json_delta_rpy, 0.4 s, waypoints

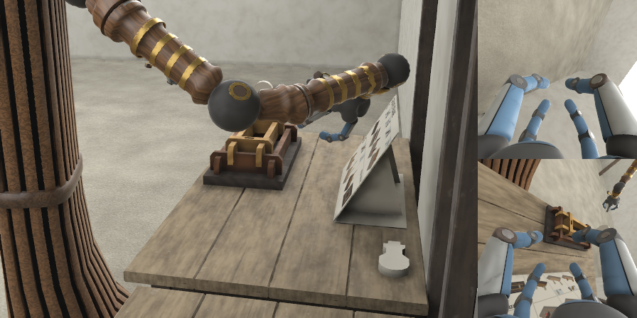R 645 -101 1053, -49 66 -57, 74 66 13, 86, tips 0 -53 179, 53 0 179, 0 53 179, -53 0 179. L 302 926 979, 26 81 -53, -76 51 40, 51, tips 0 35 179, 36 0 179, 0 -36 179, -35 0 179. Base. Camera 294 -1710 1500, 9 94 -33, 100 -9 0

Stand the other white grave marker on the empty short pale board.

{"right": {"position": {"x": 43.9, "y": -128.9, "z": -24.8}, "rotation": {"roll": -9.6, "pitch": -15.5, "yaw": 19.7}, "thumb": {"thumb_x": 0.0, "thumb_y": -0.2, "thumb_z": 0.1}, "index": {"index_x": 0.3, "index_y": 0.0, "index_z": 0.1}, "middle": {"middle_x": 0.0, "middle_y": 0.4, "middle_z": -0.1}, "ring": {"ring_x": -0.4, "ring_y": 0.0, "ring_z": 0.1}}, "left": {"position": {"x": 0.1, "y": -0.1, "z": 0.1}, "thumb": {"thumb_x": 0.0, "thumb_y": -0.2, "thumb_z": -0.4}, "index": {"index_x": -0.2, "index_y": -0.4, "index_z": -0.3}, "middle": {"middle_x": 0.3, "middle_y": 0.2, "middle_z": -0.3}, "ring": {"ring_x": 0.2, "ring_y": -0.1, "ring_z": -0.4}}}
